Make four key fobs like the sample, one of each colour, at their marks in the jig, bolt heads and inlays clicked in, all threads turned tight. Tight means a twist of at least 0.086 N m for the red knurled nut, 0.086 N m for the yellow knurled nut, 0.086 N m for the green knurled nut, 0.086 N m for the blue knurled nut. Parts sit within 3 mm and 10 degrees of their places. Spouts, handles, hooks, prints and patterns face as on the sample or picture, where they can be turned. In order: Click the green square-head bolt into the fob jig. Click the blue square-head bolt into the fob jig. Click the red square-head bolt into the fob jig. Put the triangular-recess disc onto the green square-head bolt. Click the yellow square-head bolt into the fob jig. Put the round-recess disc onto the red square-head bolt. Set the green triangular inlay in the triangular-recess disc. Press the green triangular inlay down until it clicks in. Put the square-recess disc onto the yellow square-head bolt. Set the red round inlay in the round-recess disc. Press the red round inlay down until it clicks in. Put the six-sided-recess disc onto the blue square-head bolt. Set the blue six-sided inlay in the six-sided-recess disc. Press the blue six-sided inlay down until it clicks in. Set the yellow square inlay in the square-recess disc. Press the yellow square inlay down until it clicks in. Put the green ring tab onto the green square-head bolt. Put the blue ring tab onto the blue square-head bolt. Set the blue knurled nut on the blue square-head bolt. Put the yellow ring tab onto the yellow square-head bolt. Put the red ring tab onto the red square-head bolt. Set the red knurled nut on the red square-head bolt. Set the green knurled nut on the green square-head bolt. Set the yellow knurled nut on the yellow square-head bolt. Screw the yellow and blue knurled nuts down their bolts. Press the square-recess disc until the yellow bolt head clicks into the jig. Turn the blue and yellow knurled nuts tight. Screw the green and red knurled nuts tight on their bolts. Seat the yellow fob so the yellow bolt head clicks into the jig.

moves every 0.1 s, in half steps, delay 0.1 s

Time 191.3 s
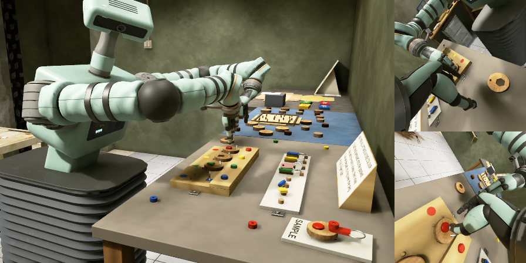C513 R526566507506600498520500598017t513518604i513561606m505536563e477523425 L539558536500600500553500585042t513498605i513423605m505463563e507523609

hold
R496498500501500502500
hold
hold
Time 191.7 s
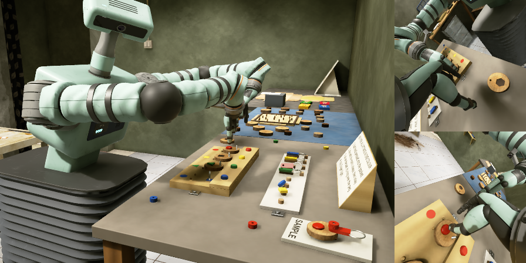C513 R526566507500600500521500598017t513518604i513561606m505536563e478524427 L539558536500600500553500585042t513498605i513423605m505463563e507523609

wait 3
R499498498
hold
R497496499
hold
hold
R496498497
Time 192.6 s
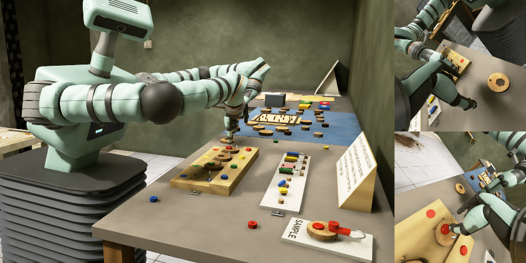C513 R526566507500600500521500598017t513518604i513561606m505536563e478525427 L538558536500600500553500585042t513498605i513423605m505463563e507523609

R494498496
hold
R497498499
R497500499
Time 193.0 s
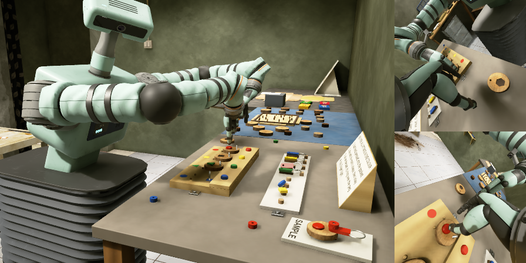C513 R526566507500600500521500598017t513518604i513561606m505536563e478525427 L538558536500600500553500585042t513498605i513423605m505463563e507523609

R497502499
R497502499
R497504499
R497506499
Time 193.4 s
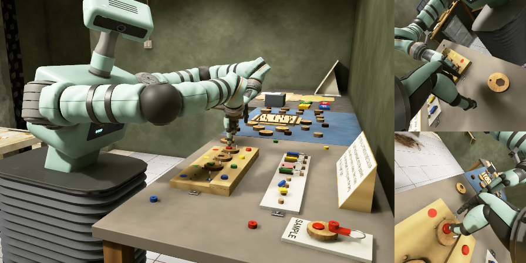C513 R526567507500600500521500598017t513518604i513561606m505536563e478525427 L538558536500600500553500585042t513498605i513423605m505463563e507523609

R497508499
R497510499
R497514499
R499518498
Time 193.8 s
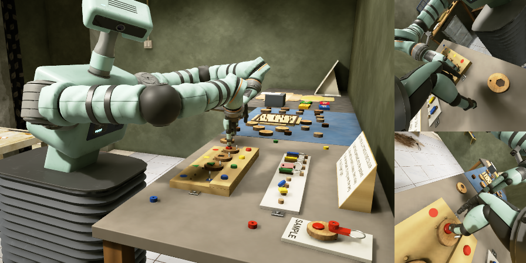C513 R526568507500600500521500598017t512518604i513561606m505536563e478526427 L538558536500600500553500585042t513498605i513423605m505463563e507523609

R499522498
R499522498
R501524497t501500501
hold
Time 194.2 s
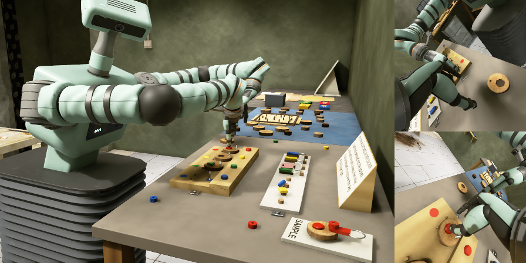C513 R525569507500600499521501598018t512518604i513561606m505536563e478526427 L538558536500600500553500585042t513498605i513423605m505463563e507524609

Rt501500501
R499516498
R499510498t502500502
R499500498
R497492499
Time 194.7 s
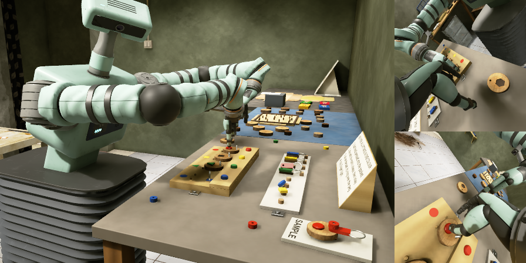C513 R526569507500600498521502598018t513518604i513561606m505536563e478526427 L538558536500600500553500585042t513498605i513423605m505463563e507524609

R496482497
R496472497
R496478500t499500499
R496490500
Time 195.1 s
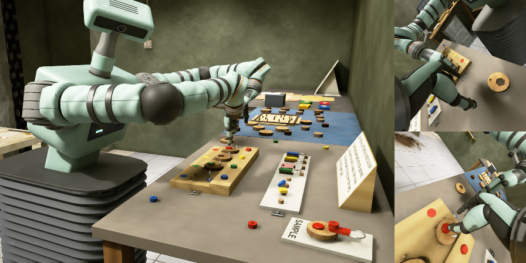C513 R526566507500600499521500598018t514518606i513561606m505536563e478524427 L539558536500600500553500585042t513498605i513423605m505463563e507523609

hold
hold
R496476497 L491486504499502498500
R494456492 L482476509499508498500
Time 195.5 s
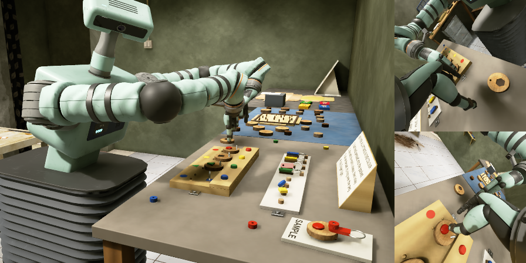C513 R526565507500600500521500598017t513518605i513561606m505536563e478524427 L539558536500600500553500585042t513498605i513423605m505463563e507523609

R487454473e490474480 L471480514498518496500e503544501
R480460454 L474490519498520496500e513594494
R480470454 L487500515e508574494
R490484474 L496500506500502500500e503530496
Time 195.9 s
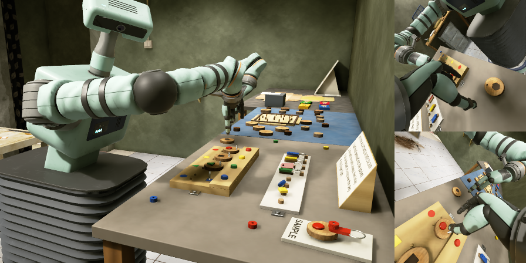C513 R523555500501600500521500598018t513518605i513561606m505536563e474518419 L534555540502600498562500578042t513498605i513423605m505463563e507534610

L496498500500500500500
L496498500
hold
R496492495
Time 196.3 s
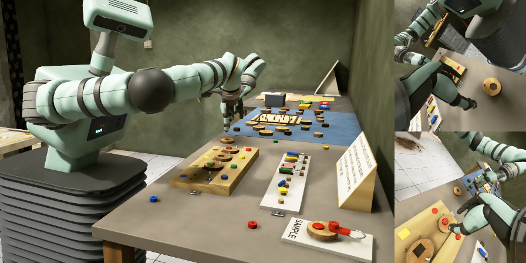C513 R522554499500600500521500598018t513518605i513561606m505536563e474517419 L534555540502600498562500578042t513498605i513423605m505463563e506535610

R490480485 L496498502499500498500
R490474480
R492482488
hold
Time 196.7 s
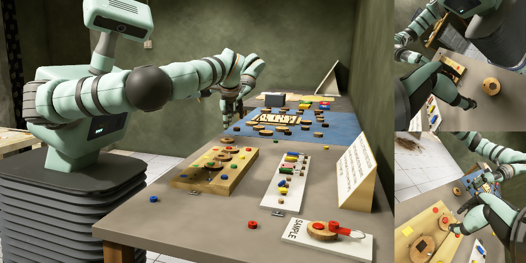C513 R522551496500600500521500598018t513518605i513561606m505536563e473516417 L534555540503600497562500578042t513498605i513423605m505463563e506535611

hold
hold
R494482487500502500500 L495504503
R487470473500506500500 L489510505500502500500
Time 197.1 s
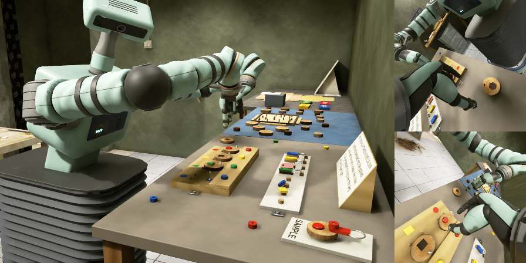C513 R521550496500600500521500598018t513518605i513561606m505536563e473516417 L534555540503600497562500578042t513498605i513423605m505463563e506535611

R477474449500510500500 L487514506499506498500e495504504
R469482426500514500500 L487516506498510496500
R464490411500518500500 L487518506497514495500
R462496403501520502500 L487520506496516495500
